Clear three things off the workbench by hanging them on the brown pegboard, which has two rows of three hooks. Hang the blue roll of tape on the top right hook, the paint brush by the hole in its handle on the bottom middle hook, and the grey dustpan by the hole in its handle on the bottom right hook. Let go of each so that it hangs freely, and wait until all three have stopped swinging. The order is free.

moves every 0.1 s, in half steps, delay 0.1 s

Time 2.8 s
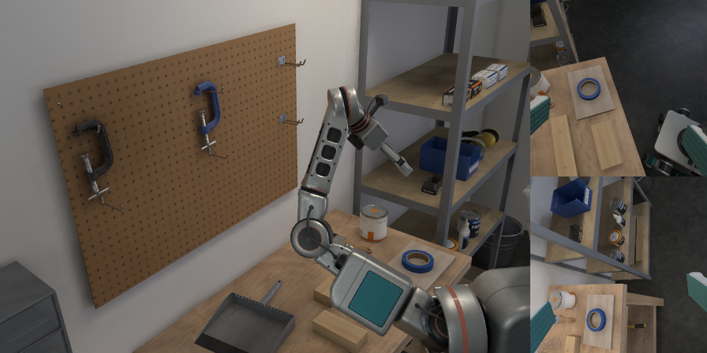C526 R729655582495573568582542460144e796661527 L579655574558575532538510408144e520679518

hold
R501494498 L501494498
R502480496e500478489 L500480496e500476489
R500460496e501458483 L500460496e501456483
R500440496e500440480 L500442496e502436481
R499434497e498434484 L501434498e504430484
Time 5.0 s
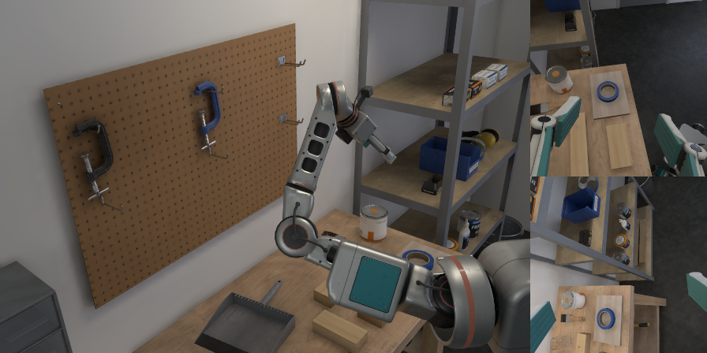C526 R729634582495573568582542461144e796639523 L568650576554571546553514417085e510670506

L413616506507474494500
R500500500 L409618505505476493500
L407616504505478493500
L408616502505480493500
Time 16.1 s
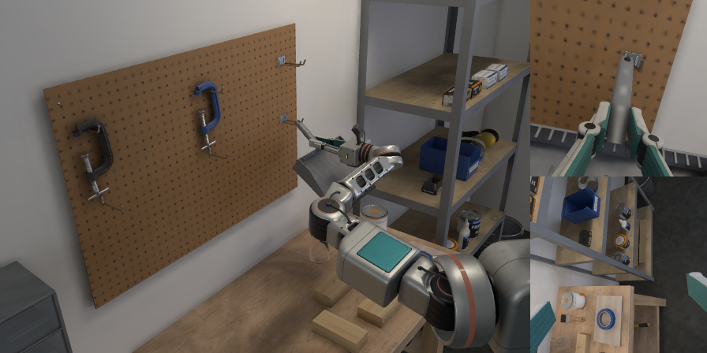C526 R729634582495573568582542461144e796639523 L534672651424501565565500576021e532682544

L481526514522500525500
L481526514523500527500
L480524516523500527500
L480522517523500527500
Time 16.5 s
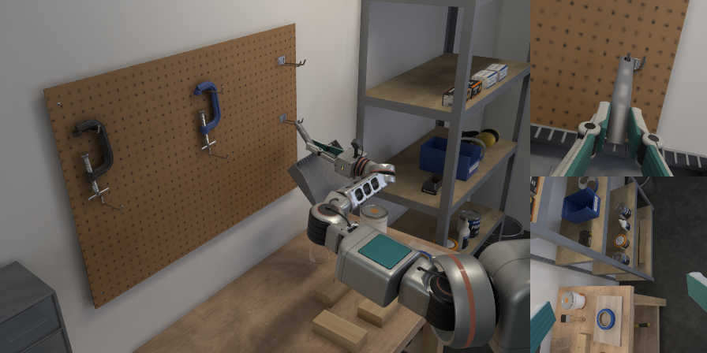C526 R729634582495573568582542461144e796639523 L532677654425482563565500576021e531686544

L478520517523500527500
L477518518523500527500
L477518518523500527500
L476516520523500527500
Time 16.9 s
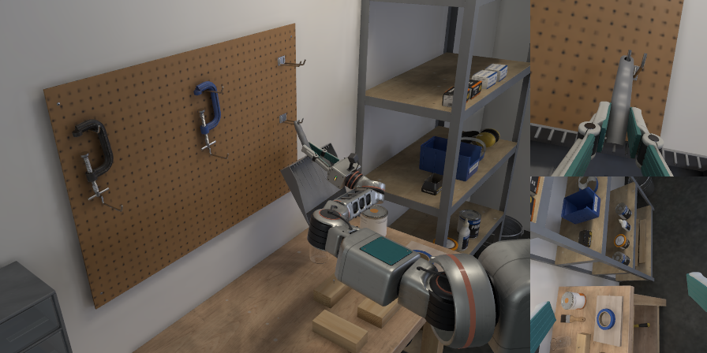C526 R729634582495573568582542461144e796639523 L528680657429462560565499576021e532692545

L476514520521502526500
L476514520521502526500
L476512520523500527500
L476510520521500526500
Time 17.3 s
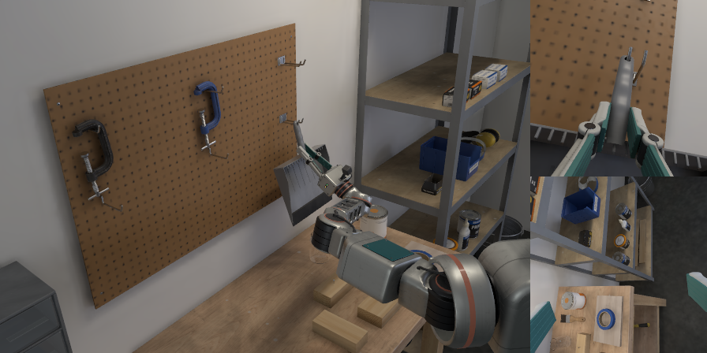C526 R729634582495573568582542461144e796639523 L524683660437444554565499576021e535697548

L479508519518500523500
L480506517513500516500
L483502514
L486502513
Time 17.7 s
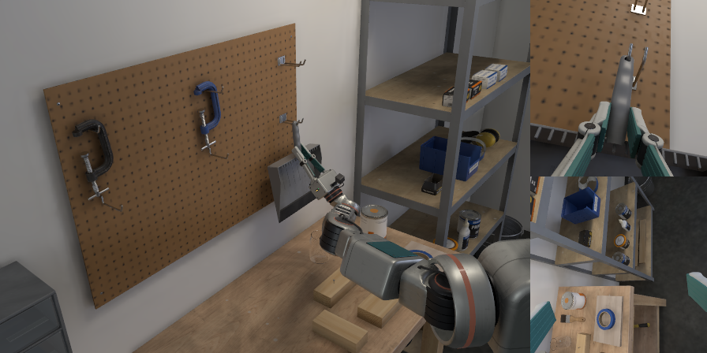C526 R729634582495573568582542460144e796639523 L520684663444431547565499576021e542703553

L489500511
L493500506
hold
hold
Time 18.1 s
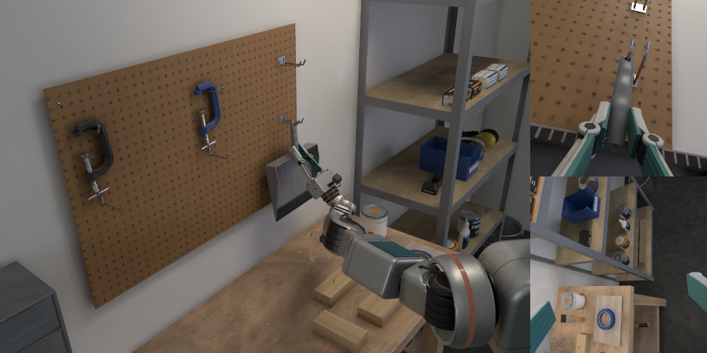C526 R729634582495573568582542461144e796639523 L519685665445431547565499576021e544704555

hold
L500500500502500501535
hold
hold
hold
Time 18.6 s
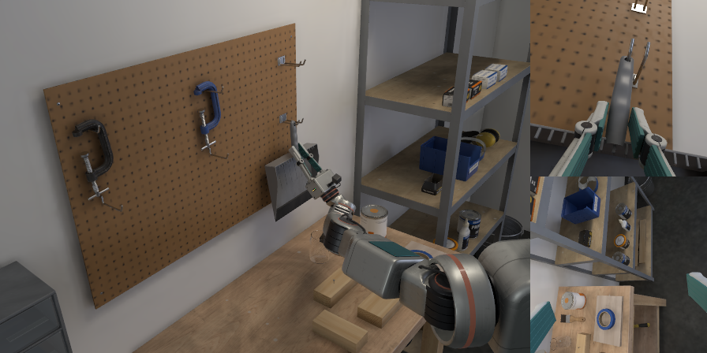C526 R729634582495573568582542461144e796639523 L519684665445430546565499576037e545704555

hold
hold
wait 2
L517516486
L534532471498500499500e479502487
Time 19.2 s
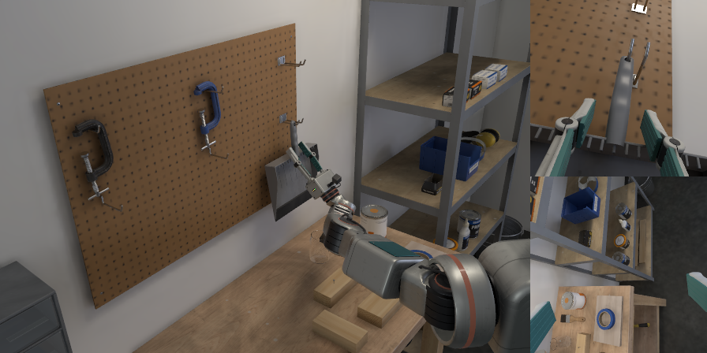C526 R729634582495573568582542461144e796639523 L519685665445430546565499576057e545704555

L554544456e470510479
L565542445
L578534435
L590526427498502499540
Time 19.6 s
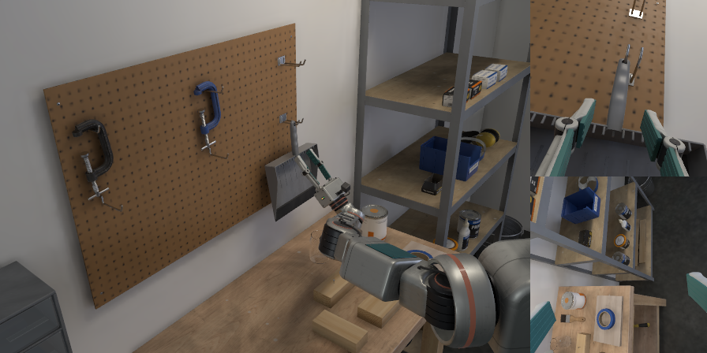C526 R729634582495573568582542461144e796639523 L527691658445431547565500576057e541705552

L603522422493504497540
L614522422487506495540e470512474
L621526430481510490540e481512483
L625532436475512487540e488510488
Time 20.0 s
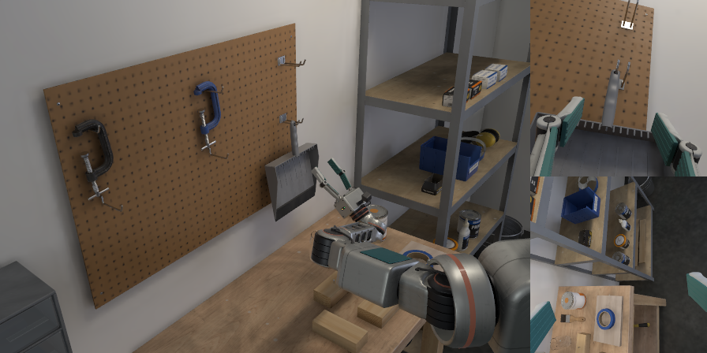C526 R729634582495573568582542460144e796639523 L543695646444435552567502574095e535708547

L627540441470516483540
L628544444467516481540
L627548448465518481540
L628552450465518481540
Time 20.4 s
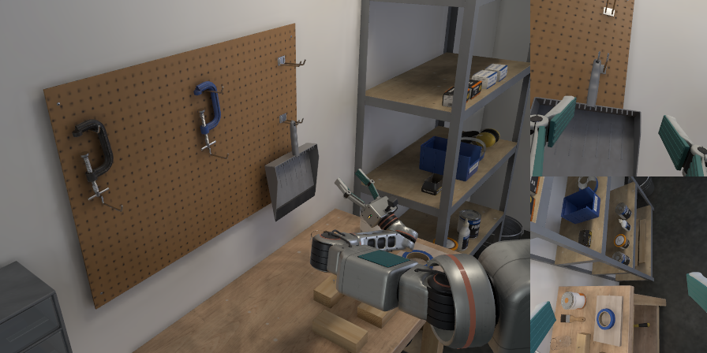C526 R729634582495573568582542460144e796639523 L564701636444451567573507567108e533711546

L626556454463518480525e536546518
L625560458461520479500
L620564462461520479500
L614568466461520479500
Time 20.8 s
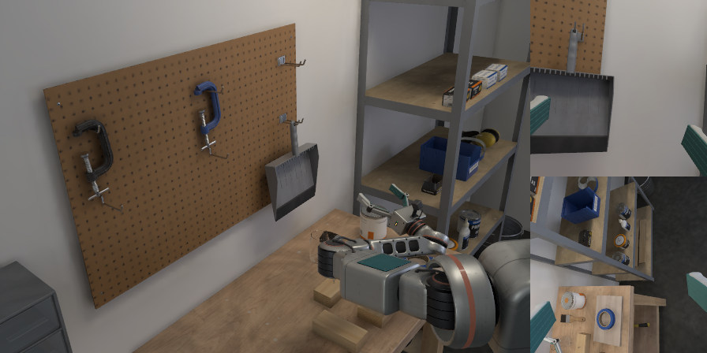C526 R729634582495573568582542460144e796639523 L584710629447473581581512557144e538718548

L608572472461520479500
L599574477461520479500e553550514
L595578482459520478500e549542512
L591582486459520478500e545534511
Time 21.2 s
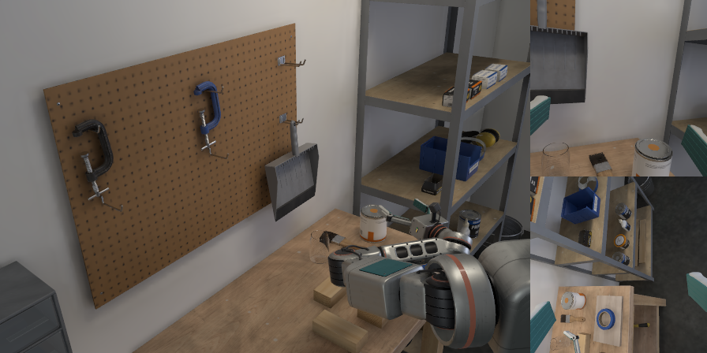C526 R729634582495573568582542460144e796639523 L601722625455498589588513545144e547728551

L584586492460520476500e540528508
L580590497460520476500e531516509
L575598504460520476500
L570606510459520478500
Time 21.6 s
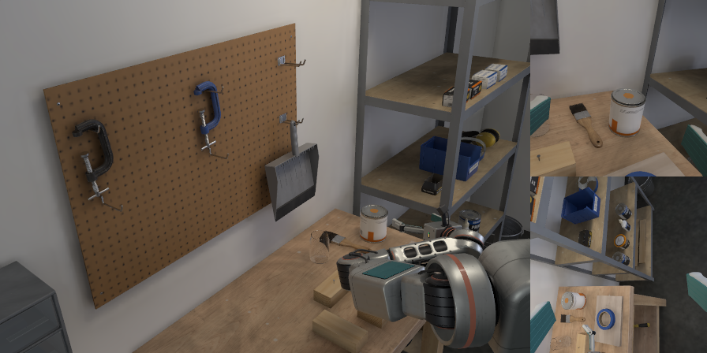C526 R729634582495573568582542461144e796639523 L615736623466523591594510532144e554733552

L565614517459520478500
L555618524463520480500
L541612526468516482500
L528606527474514485500
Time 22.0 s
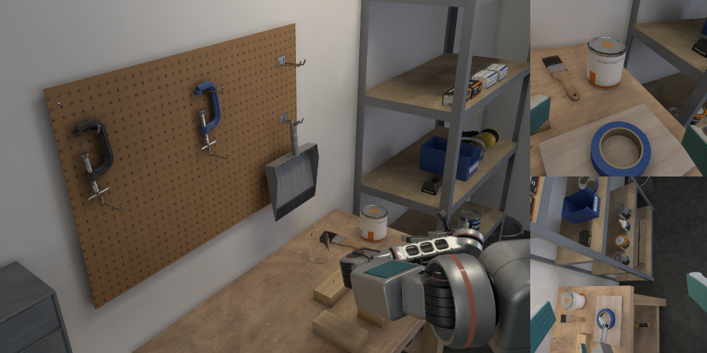C526 R729634582495573568582542460144e796639523 L625754626480546587598505521144e556733553

L512594527479512489500
L502580525484510491500
L499554517
L498528510
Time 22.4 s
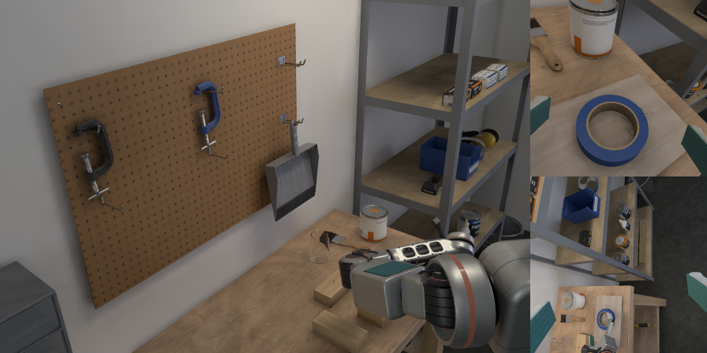C526 R729634582495573568582542461144e796639523 L627769630488556582599501515144e555733553

hold
L500504500
hold
hold
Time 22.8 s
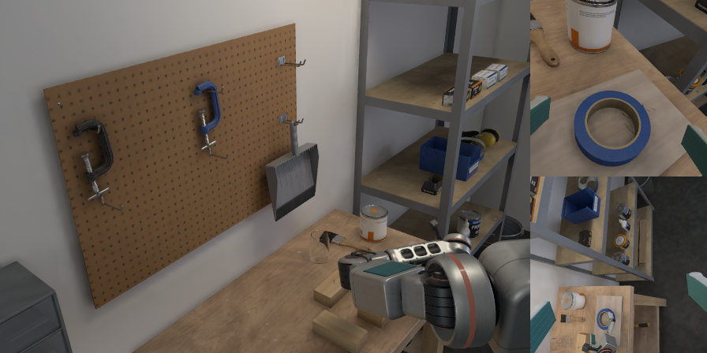C526 R729634582495573568582542461144e796639523 L627771631489557581599500514144e554733552

L500500500
L499502502
L498522510
L496544520498498499500
L495560526
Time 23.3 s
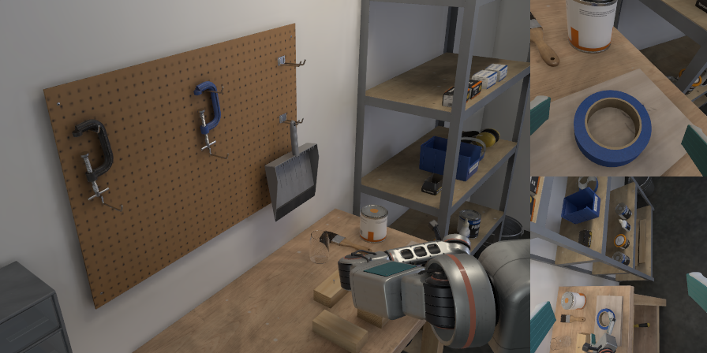C526 R729634582495573568582542461144e796639523 L627773632489557581599500514144e554733552

L496562531
L496554531
L495548526
L496536524
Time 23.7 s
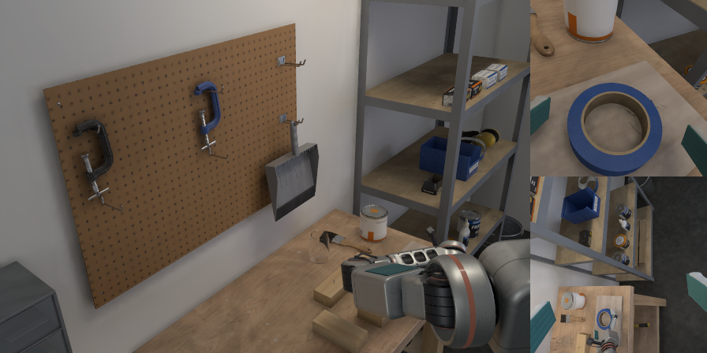C526 R729634582495573568582542460144e796639523 L627783637488558581599500515144e556736552

L497526518
L499514513
hold
L499502502
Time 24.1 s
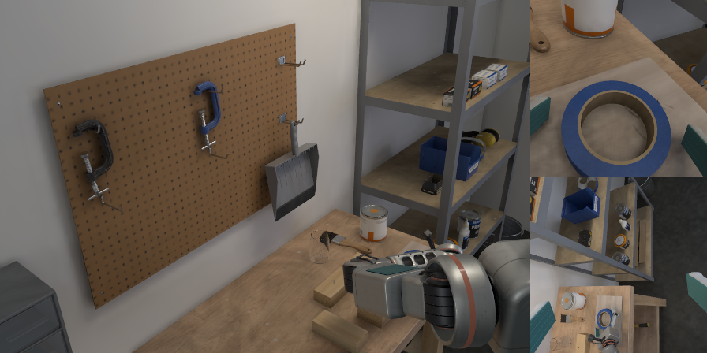C526 R729634582495573568582542460144e796639523 L626787640488558581599500515144e558737552

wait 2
L500500500500500500460
L500500500500500500460
L500500500500500500460
L500500500500500500460
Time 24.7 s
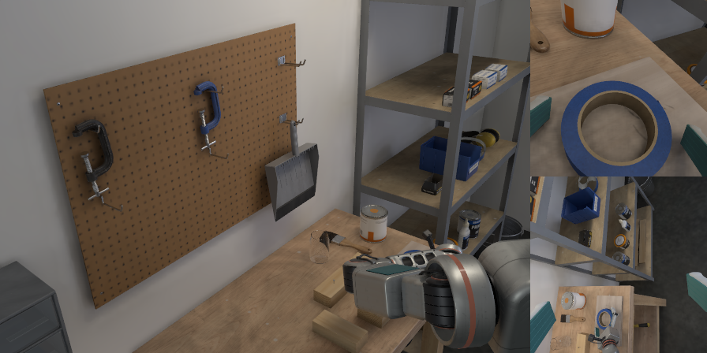C526 R729634582495573568582542461144e796639523 L626787640488558581599500514135e558737552

L500500500500500500460
L500500500500500500490
L500488500500500500490e498488506
L500464500500500500490
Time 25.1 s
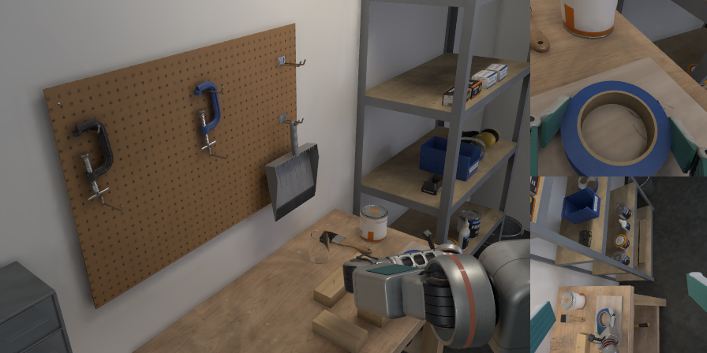C526 R729634582495573568582542461144e796639523 L626787640488558581599500514108e558737552

L500430500
L500398500
L497378501501500503500
L493370501502500505500
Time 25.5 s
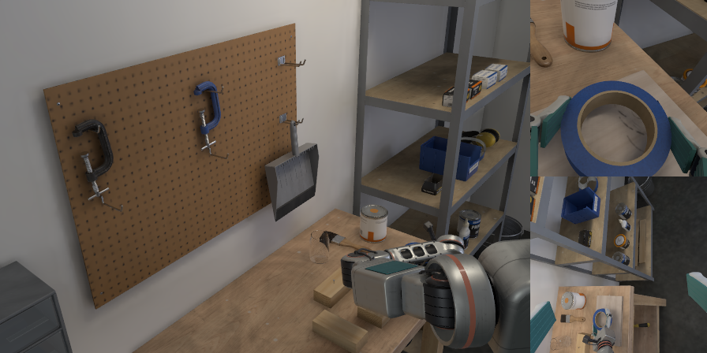C526 R729634582495573568582542460144e796639523 L626776640489558581599499514108e556733554

L484370502505500509500
L471366503510500513500
L457366503514502517500
L448366504517502522500
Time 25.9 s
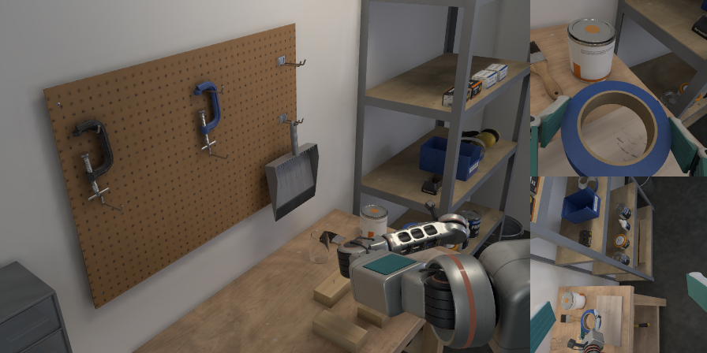C526 R729634582495573568582542461144e796639523 L623755640486555583599504514108e554725556

L441366505518502525500
L439364506519502528500e461432494
L434364507521502528500
L435364505521502528500
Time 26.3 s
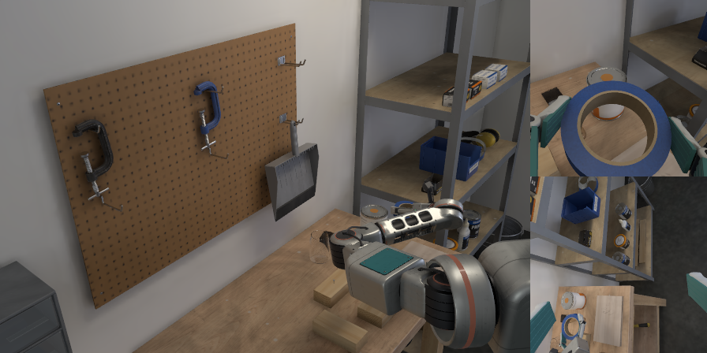C526 R729634582495573568582542461144e796639523 L614733641481544588598516513108e548715555

L435366505521502528500
L434364507522502529500
L434364507522502529500
L432366506522504529500
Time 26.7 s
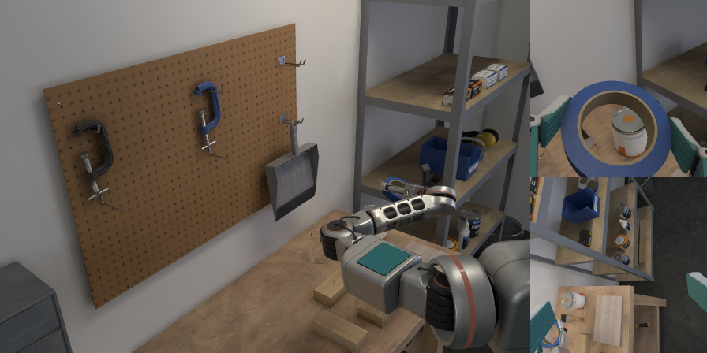C526 R729634582495573568582542461144e796639523 L603711642476530592594530514108e541705553

L433368504521504526500
L433370504521504528500
L433370504522502529500
L430368505524502530500e454446454
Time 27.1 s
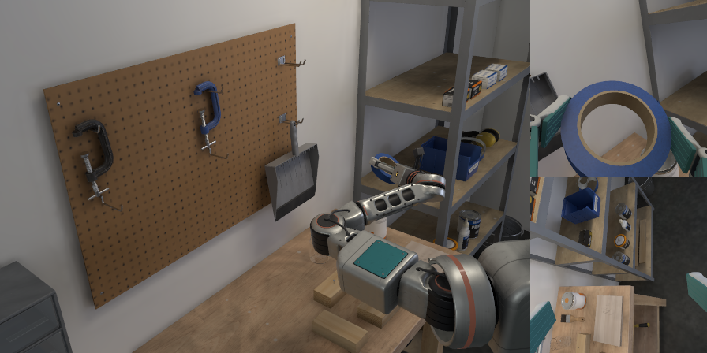C526 R729634582495573568582542461144e796639523 L592690643475515596589543517108e534696547

L430368505524502530500e455450453
L429370504524504530500
L429370504522504531500
L429370504523504532500
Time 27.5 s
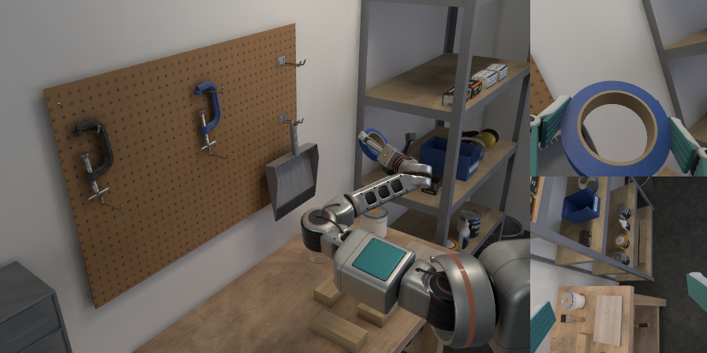C526 R729634582495573568582542461144e796639523 L581669644475498597581555522108e527688540

L429370504523504532500
L429372504523504532500
L427372504524504530500
L425372503524504530500
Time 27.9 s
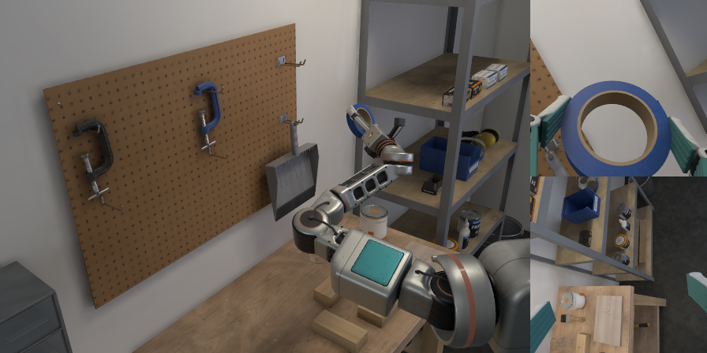C526 R729634582495573568582542461144e796639523 L570648644479482596571565528108e521683532

L422372504522504529500
L422374504521504528500
L421378506519502526500
L423386508520502524500
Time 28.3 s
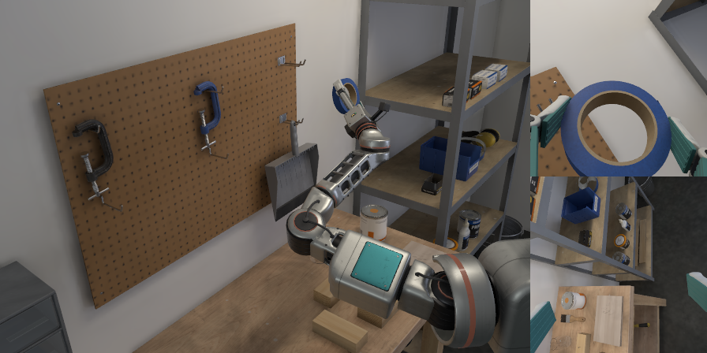C526 R729634582495573568582542461144e796639523 L557627645485468593560572535108e517680525

L424404515518502523500
L425426527516502520500
L428454537514502519500
L432474547511502515500
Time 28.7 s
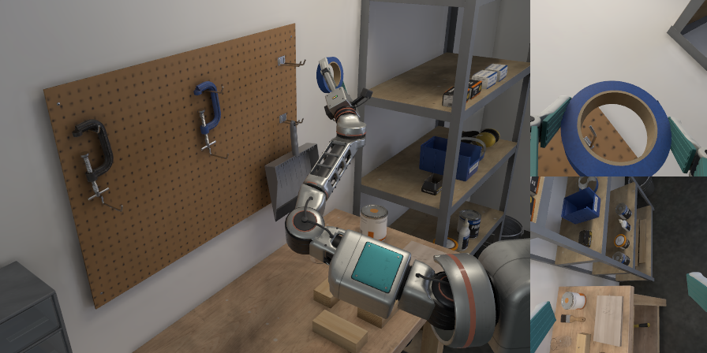C526 R729634582495573568582542461144e796639523 L545612648490457590551575541108e516677522

L444492546510502513500
L461498536
L477502518
L491500507
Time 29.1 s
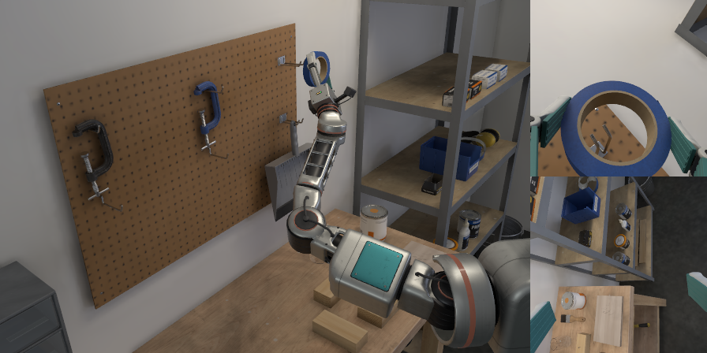C526 R729634582495573568582542461144e796639523 L536610655495453588547577544108e517679525

hold
hold
hold
L480500517
L460498533
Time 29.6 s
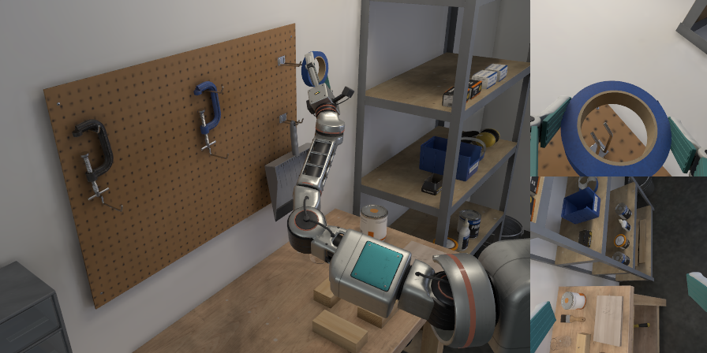C526 R729634582495573568582542460144e796639523 L535610656494452588547576544108e517679526

L445500548
L440502553
L444504550
L450506542
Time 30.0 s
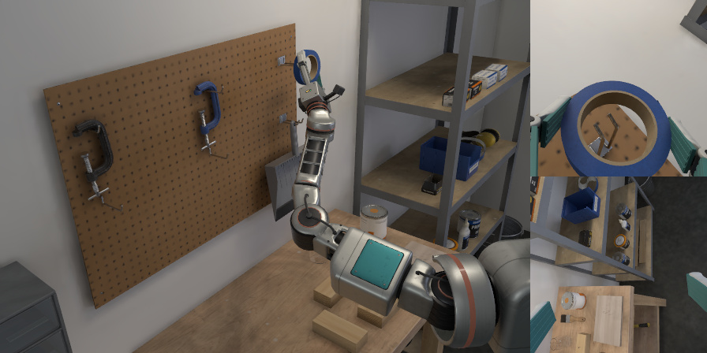C526 R729634582495573568582542461144e796639523 L528610662495452588547577544108e520679530

L462512534
L469518526
L480524517
L487526510
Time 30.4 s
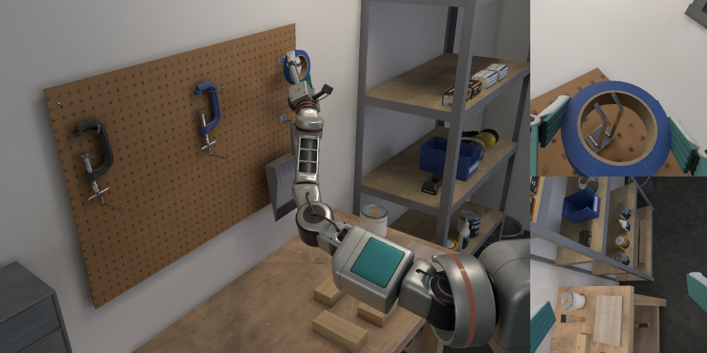C526 R729634582495573568582542461144e796639523 L521612668495452588547577544108e524681535

L494528504501500498500
L497528503
L497520501
hold
